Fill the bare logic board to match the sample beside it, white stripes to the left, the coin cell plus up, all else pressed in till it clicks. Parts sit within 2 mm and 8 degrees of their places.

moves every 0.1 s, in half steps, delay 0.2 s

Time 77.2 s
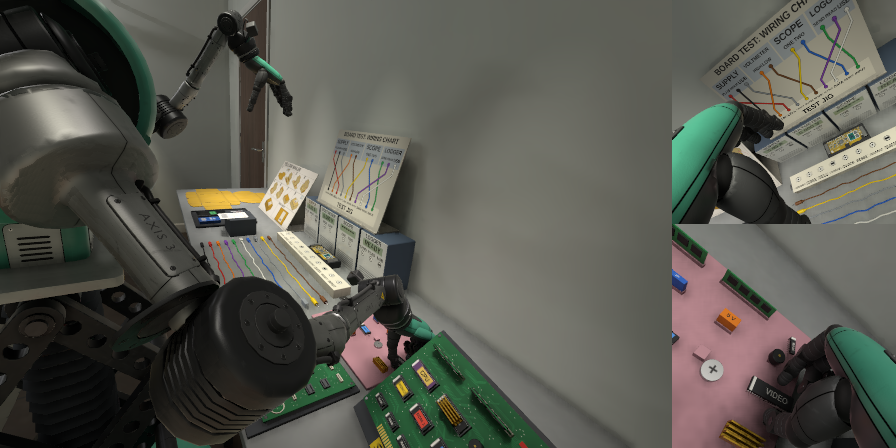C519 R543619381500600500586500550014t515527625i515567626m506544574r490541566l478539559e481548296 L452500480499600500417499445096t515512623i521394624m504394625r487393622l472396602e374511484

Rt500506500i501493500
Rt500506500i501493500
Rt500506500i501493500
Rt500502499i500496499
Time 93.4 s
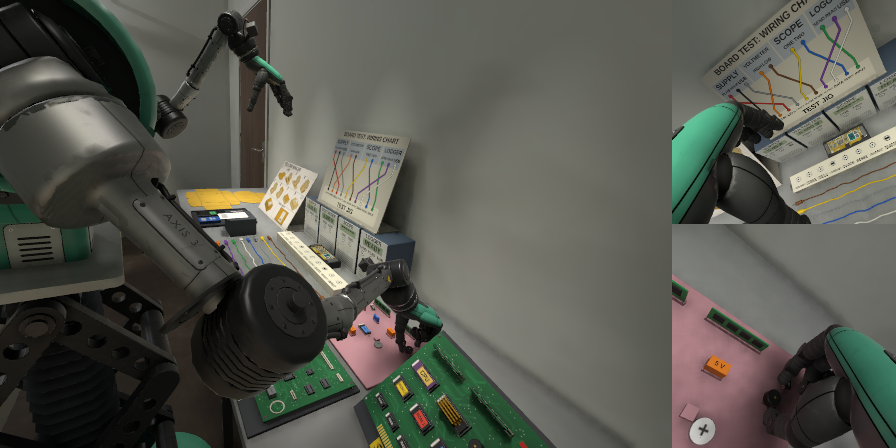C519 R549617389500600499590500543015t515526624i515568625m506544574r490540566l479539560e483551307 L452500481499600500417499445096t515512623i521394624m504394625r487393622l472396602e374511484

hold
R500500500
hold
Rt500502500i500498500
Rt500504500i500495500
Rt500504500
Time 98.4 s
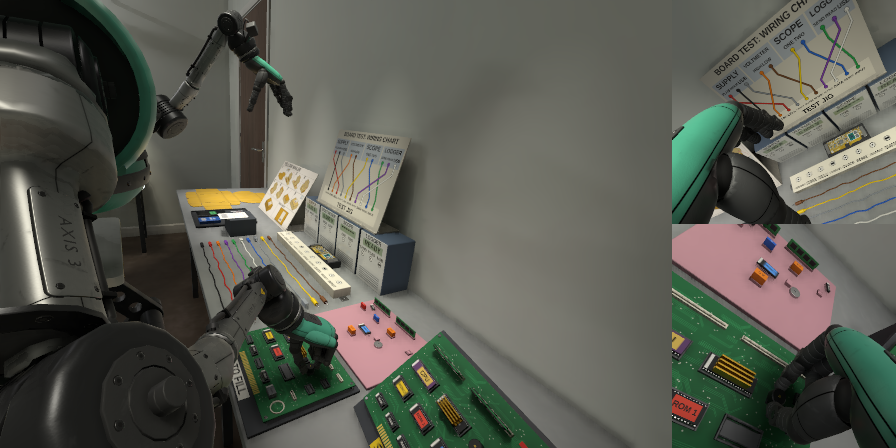C519 R495616368500600500590500543005t515532624i516559625m507545562r490543556l478542551e469545275 L452500480499600500417499445096t515512623i521394624m504394625r487393622l472396602e374511484

hold
hold
hold
R500504500t502506498i501494498
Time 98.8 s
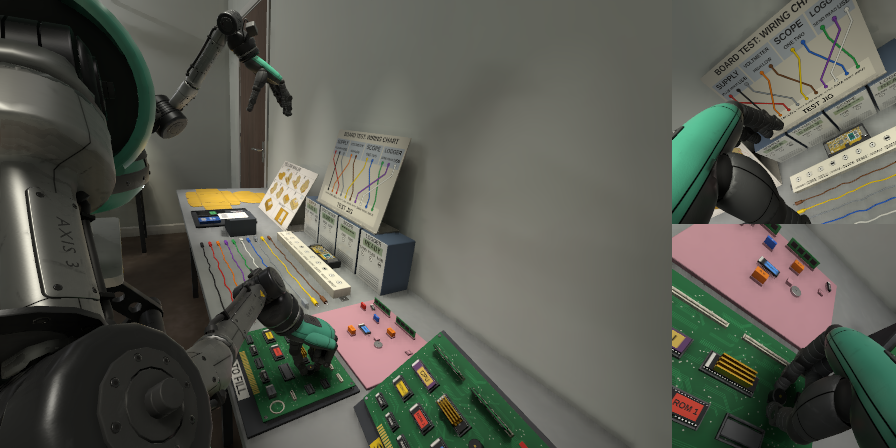C519 R495617369501600500590500543004t515532624i516559625m507545562r490543556l478542551e468545275 L452500480500600500417499445096t515512623i521394624m504394625r487393622l472396602e374511484

R500502500t500501500i500500501
R500500500t500499500i500501500
R500498500t500499500i500502500
R500496500t500498500i500502499
R500494500
R500486500
R500476502i499502500m500499503r500498502l500499502
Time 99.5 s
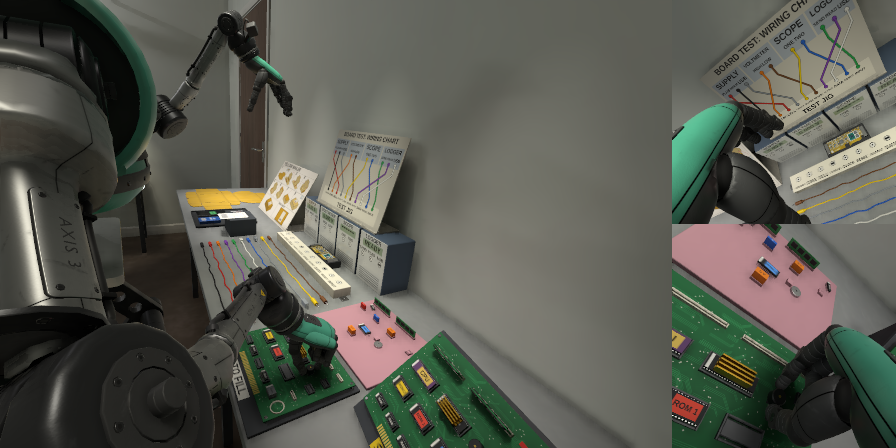C519 R495617369500600500590500543008t514530624i516562625m507545562r490543556l478542551e468545275 L452500481499600500417499445096t515512623i521394624m504394625r487393622l472396602e374511484

R506464509m500500504r500499504l500499503
R514458522m500499508r500498507l501498506e518496511
R531462545500498500500i500501500m500499504l500499503
R545474567m500500503r500500504l500499502
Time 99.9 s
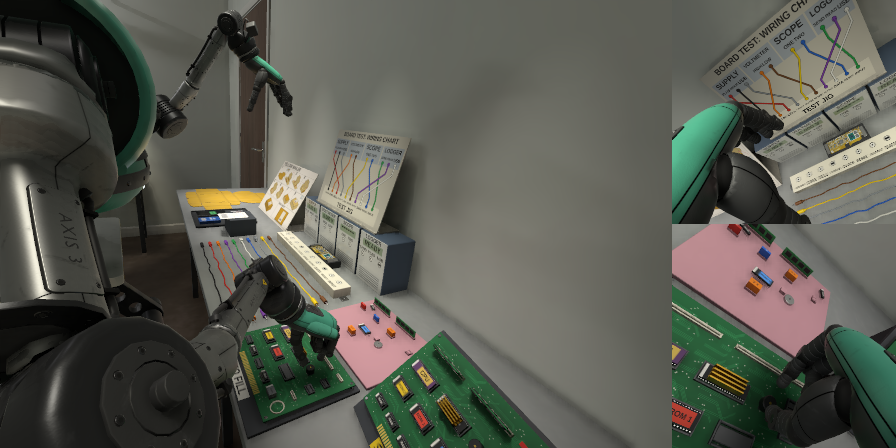C519 R496611370501600500590500543010t514529624i515564625m507545565r490542559l478541553e469544274 L452500480499600500417499445096t515512623i521394624m504394625r487393622l472396602e374511484

R554486579m500500502r500500502l500500502
R557492585r500500502
R557498585502498500500m500500502
R554502581m500500502r500500502l500500502e522522581
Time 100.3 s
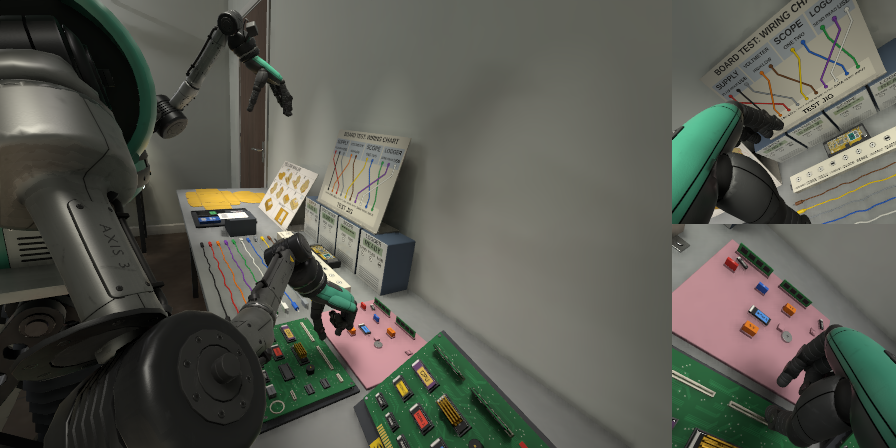C519 R507606386500600499590500544010t514529624i515565625m507544570r490541564l478540557e474552290 L452500480499600500417499445096t515512623i521394624m504394625r487393622l472396602e374511484

R548508570r500499501
R537516556502500500500m499500502
R523524534m499500502l501499501
R511526514
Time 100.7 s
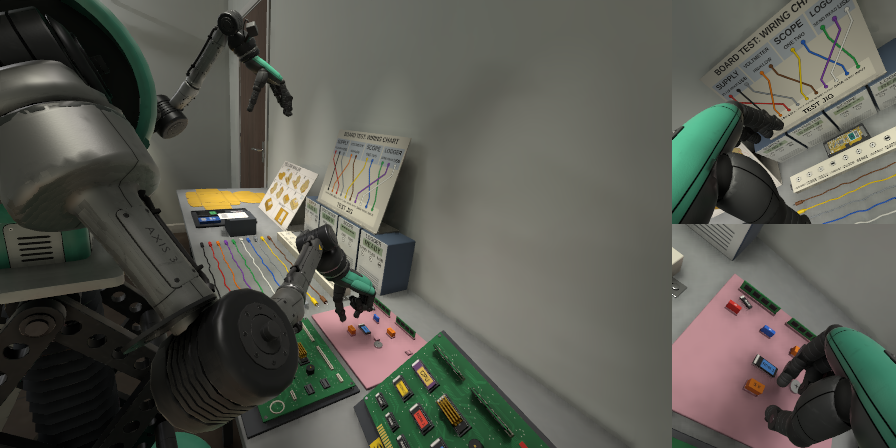C519 R516607402500600500589500545010t514529624i515565625m507544572r490540566l478540559e478556306 L452500481499600500417499445096t515512623i521394624m504394625r487393622l472396602e374511484

R503518504
Rm500500501
hold
R500500500500500500500
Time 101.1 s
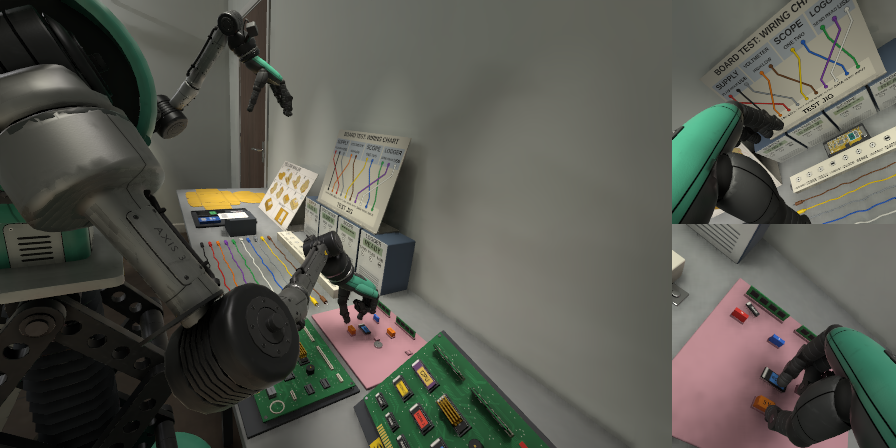C519 R518611404500600500590500545010t514529624i515565625m506543574r490540566l479539560e477557308 L452500480499600500417499445096t515512623i521394624m504394625r487393622l472396602e374511484

R500502498
R499510496500502500500
R499518494
R499522496
R500522498
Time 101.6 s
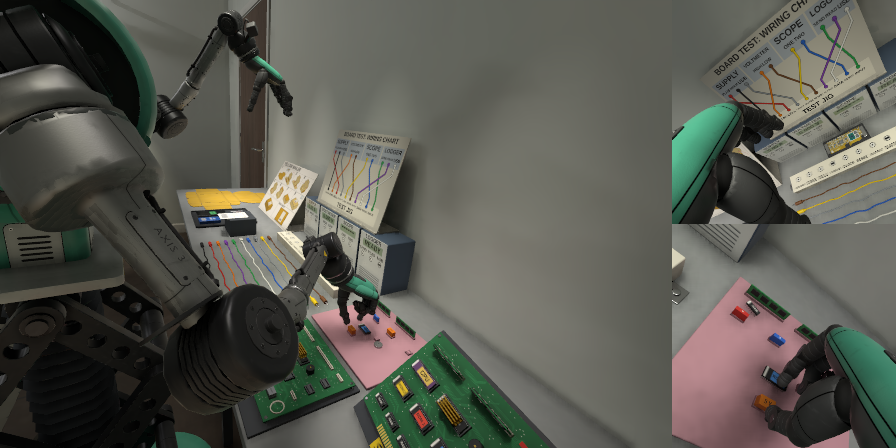C519 R518613404500600500590500544010t514529624i515565625m506543574r490540566l479539560e477557308 L452500481499600500417499445096t515512623i521394624m504394625r487393622l472396602e374511484

R500520500
R498514500
R500508500
hold
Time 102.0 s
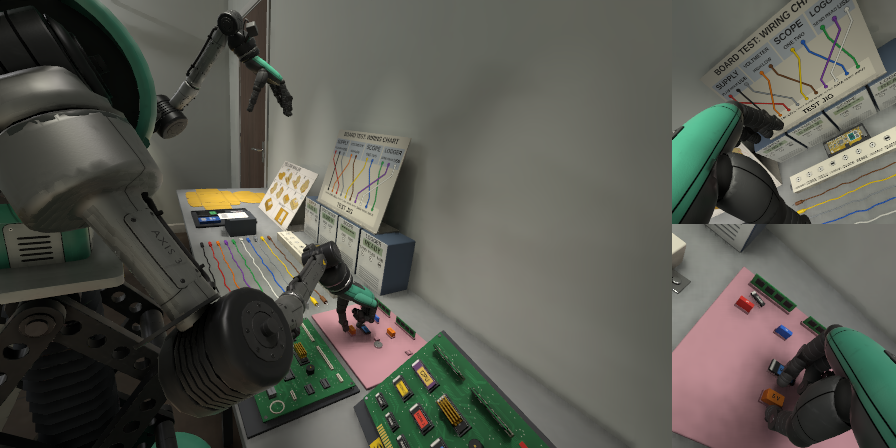C519 R518617403500600500590500544010t514529624i515565625m506543574r490540566l479539560e476558308 L452500480499600500417499445096t515512623i521394624m504394625r487393622l472396602e374511484

hold
hold
Rt501504500i500496500
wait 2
Rt500503500i500496500
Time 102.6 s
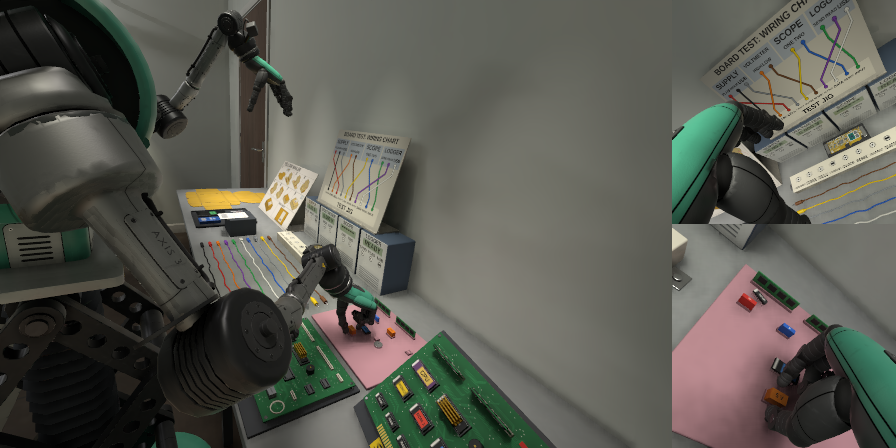C519 R518618403500600500590500544007t515531624i515564625m506543574r490540566l479539560e475558309 L452500480499600500417499445096t515512623i521394624m504394625r487393622l472396602e374511484

Rt500503500i500496500
Rt500503500
Rt500501500i501496500
Ri500499500
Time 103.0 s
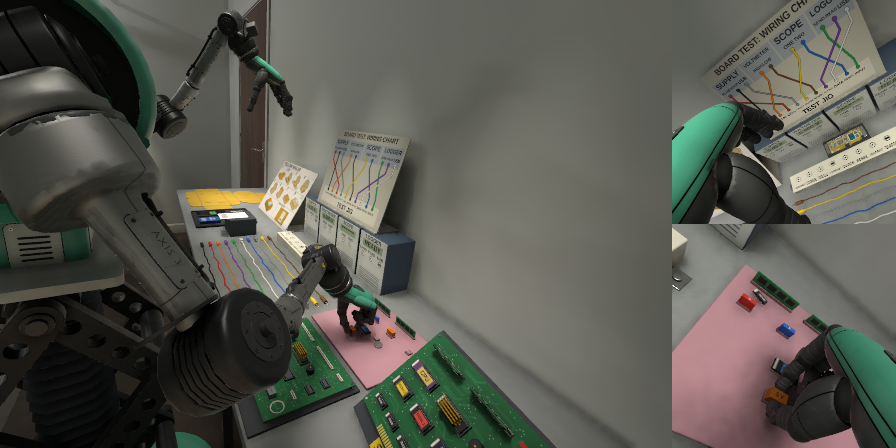C519 R518618403500600500590500544002t515534624i516559625m506543574r490540566l479539560e475558309 L452500480499600500417499445096t515512623i521394624m504394625r487393622l472396602e374511484

Rt501505498i501495498m500500499l500500499
Rt501510497i501491497m500500497r500500497l500500497
Rt501513496i502489496l501500497
Rm500500497r500500497
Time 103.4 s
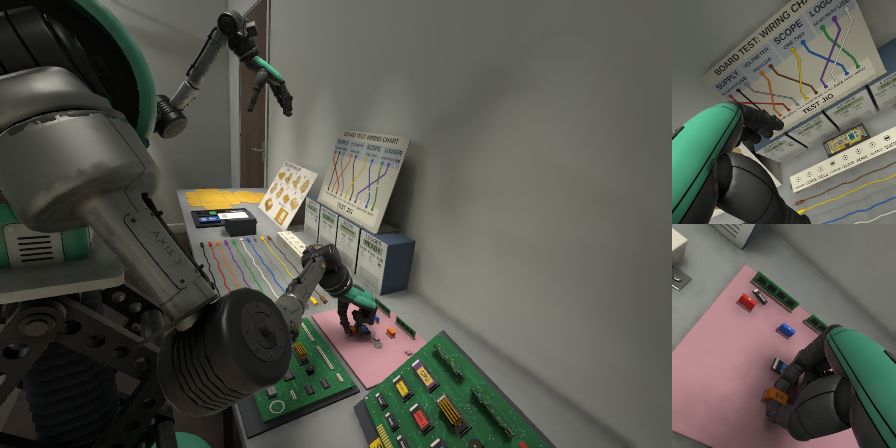C519 R518618403500600500590500544001t515535624i516557625m506544574r490540566l479539559e475558309 L452500480499600500417499445096t515512623i521394624m504394625r487393622l472396602e374511484

R498494498i502489496m500500497r500500497l501501498
R498486500m500500497l500500498
R499474496m500500497r500500497l500500498
R499460492m500500497r500500497l500500498
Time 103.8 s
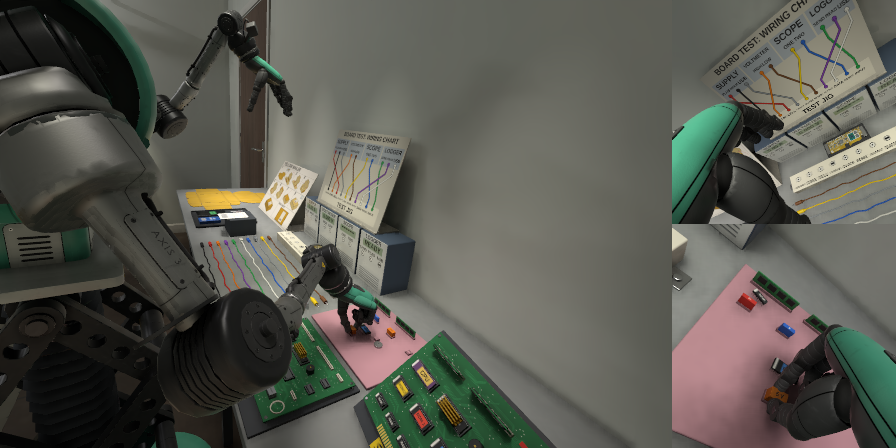C519 R517617403500600500590500544000t515536624i516557625m506544570r490540562l479540556e476558308 L452500481499600500417499445096t515512623i521394624m504394625r487393622l472396602e374511484

R491456475
R479460451498502500500m500500497r500501498l500501498e506478446
R470470428
R466480417m500500497r500501498l500501498
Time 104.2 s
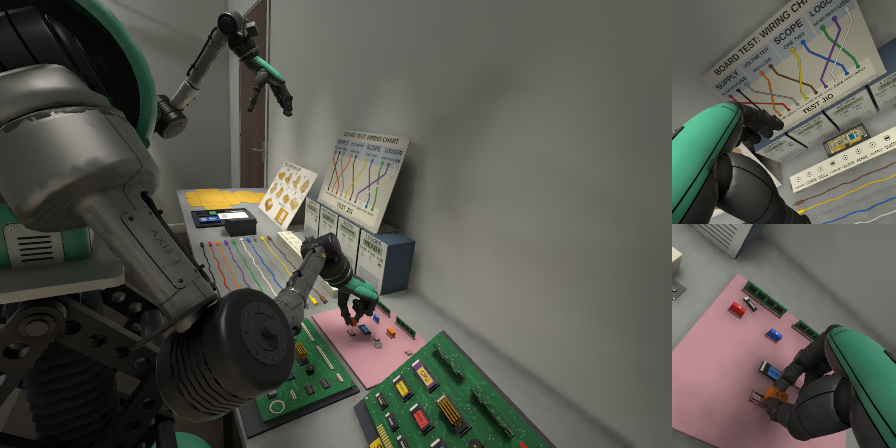C519 R516609400500600500590500544000t515536624i516557625m506544567r490540559l479540553e477555302 L452500481499600499417499445096t515512623i521394624m504394625r487393622l472396602e374511484

R464490409
R464496409
R465502411m500501499r499502499l500501499
R465510413
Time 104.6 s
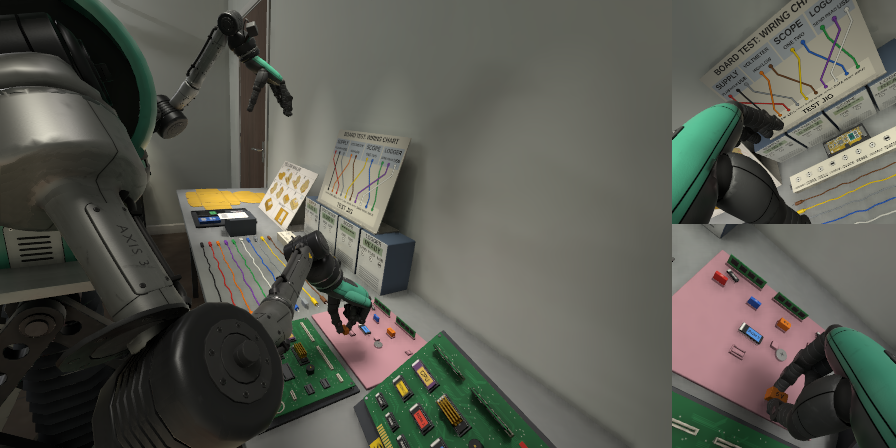C519 R510606384501600500590500543000t515536624i516557625m506544564r491541557l478541551e475550288 L452500480499600499417499445096t515512623i521394624m504394625r487393622l472396602e374511484

R470518426
R477528445
R486532468
R495530485
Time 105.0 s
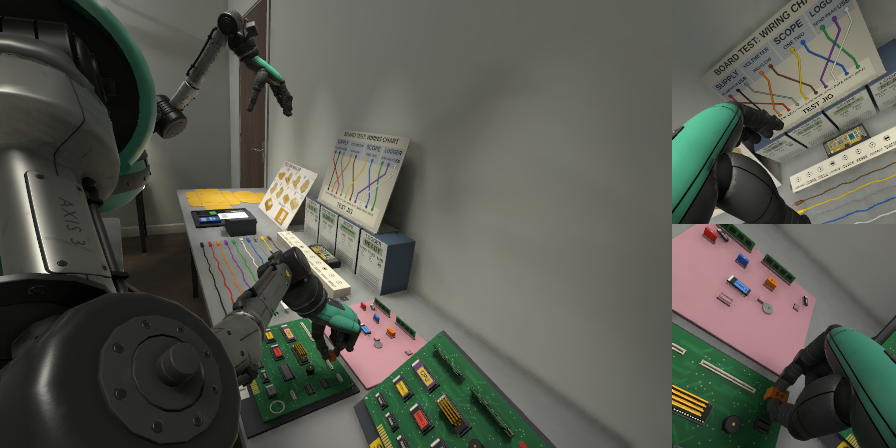C519 R504608366500600500590500543000t515536624i516557625m506545563r490542556l478542551e472538272 L452500480500600499417499445096t515512623i521394624m504394625r487393622l472396602e374511484

R499520496
R500510500
hold
hold
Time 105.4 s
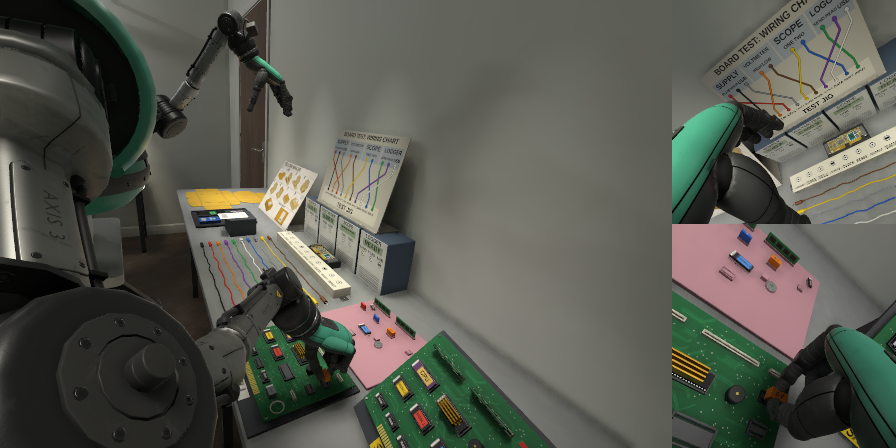C519 R502614362500600500590500543000t515536624i516557625m506545563r490542556l478542551e471537270 L452500481499600500417499445096t515512623i521394624m504394625r487393622l472396602e374511484

hold
R500500502500502500500
R500502502
R502506500500502500500
R504510499
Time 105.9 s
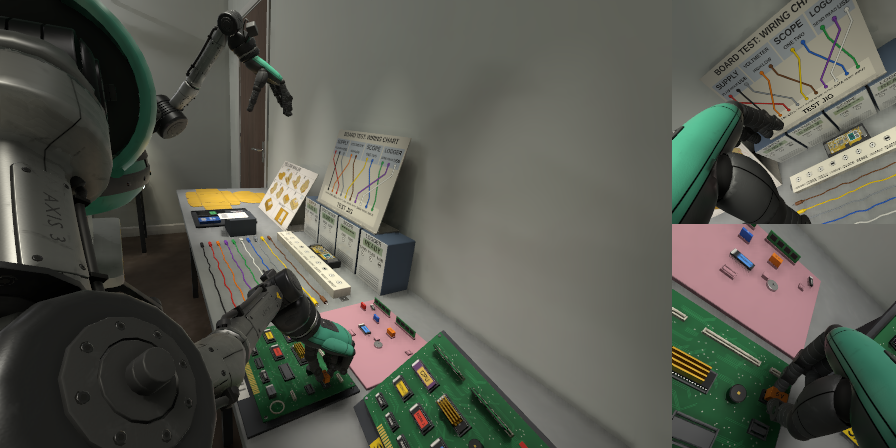C519 R502614362500600500591500542000t515536624i516557625m506545563r490542556l478542551e470537270 L452500480499600500417499445096t515512623i521394624m504394625r487393622l472396602e374511484

R502510500
R502508500
R500506498t502512496r500501500
R500506498
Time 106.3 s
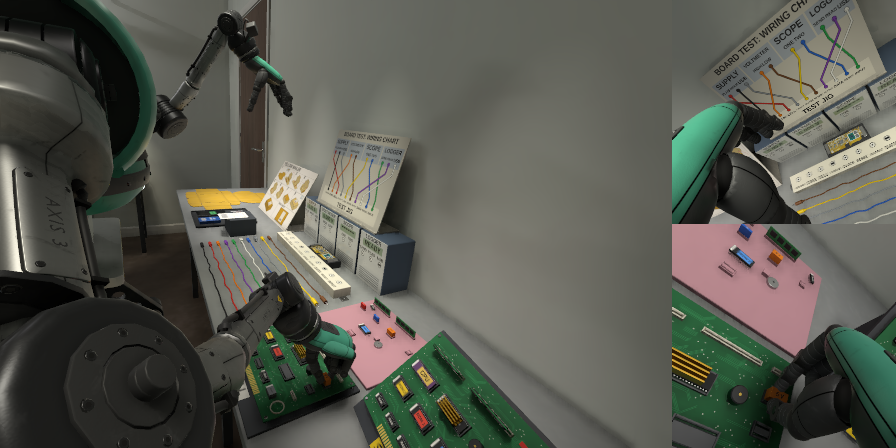C519 R503616362500600500591500541000t515536624i516557625m506545563r490542556l478542551e470539271 L452500480499600500417499445096t515512623i521394624m504394625r487393622l472396602e374511484

R500506500
hold
hold
R502502500t501506498i500495498
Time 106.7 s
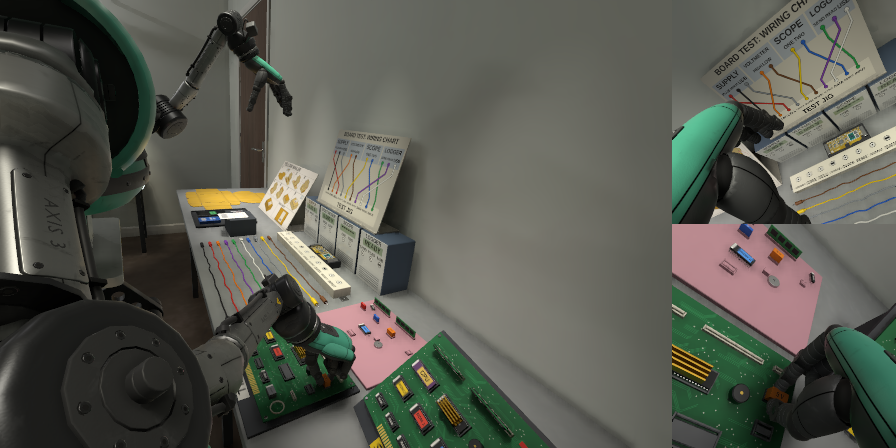C519 R503616362500600500591500541000t515536624i516556625m506545563r490543556l478542551e470539271 L452500480500600500417499445096t515512623i521394624m504394625r487393622l472396602e374511484

Rt500501500i500500501
R500500500t500499500i500501500
R500498500t500499500i500502500
R500496500t500498499i500502499
R502492500t500497500i500503500
R500486500t500495500i499505500m500498503r500498503l500499503
